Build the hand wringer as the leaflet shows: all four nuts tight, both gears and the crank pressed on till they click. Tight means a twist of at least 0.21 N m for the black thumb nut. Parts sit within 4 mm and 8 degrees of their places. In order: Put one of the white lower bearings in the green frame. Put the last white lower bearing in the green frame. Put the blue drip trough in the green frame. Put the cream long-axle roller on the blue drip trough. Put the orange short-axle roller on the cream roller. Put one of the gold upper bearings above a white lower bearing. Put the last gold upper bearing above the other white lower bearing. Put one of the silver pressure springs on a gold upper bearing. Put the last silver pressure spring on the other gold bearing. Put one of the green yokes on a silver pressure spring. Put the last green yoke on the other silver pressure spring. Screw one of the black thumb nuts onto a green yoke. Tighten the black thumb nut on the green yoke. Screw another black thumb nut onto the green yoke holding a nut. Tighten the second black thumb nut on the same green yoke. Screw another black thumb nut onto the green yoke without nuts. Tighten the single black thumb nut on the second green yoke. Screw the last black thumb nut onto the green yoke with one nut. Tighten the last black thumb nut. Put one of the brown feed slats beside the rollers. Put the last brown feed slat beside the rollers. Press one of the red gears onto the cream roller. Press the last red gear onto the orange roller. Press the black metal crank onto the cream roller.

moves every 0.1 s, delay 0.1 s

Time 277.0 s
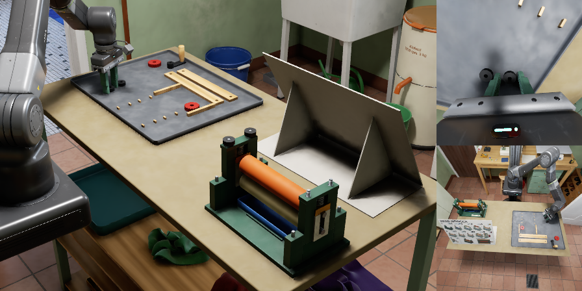C531 R415720704500600500457500410038e393597641

R500499499500500500462
hold
hold
hold
hold
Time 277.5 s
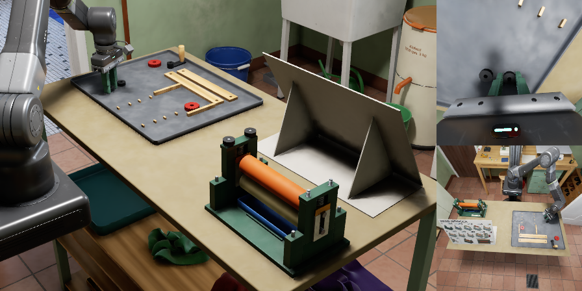C531 R415720704500600500457500410026e393597641

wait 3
R503487492500497500500
R509475484500493500500
R518472472500488500500
R525478462500484500500
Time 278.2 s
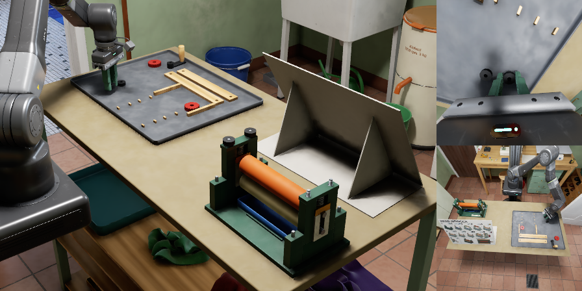C531 R418714700500600500464500407026e395590634

R529482456500482500500
R529483455500482500500
R529484455500482500500
R530486455499481500500
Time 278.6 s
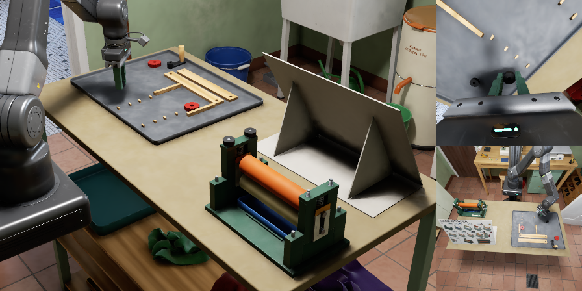C531 R430706681500600501490501401026e401580621

R530487454499481500500
R530487454500482500500
R530486454500482499500
R530486455499482499500
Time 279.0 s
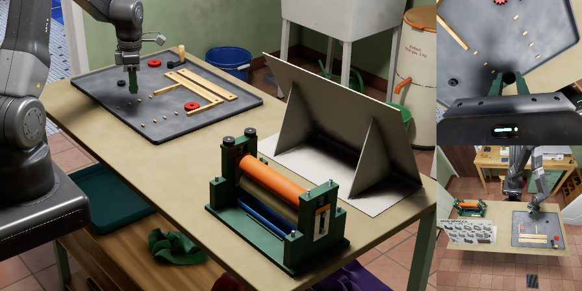C531 R443700661499600501518501402026e406573608

R529487455499482500500
R529487455500482500500
R530487454500481499500
R530487454499481499500
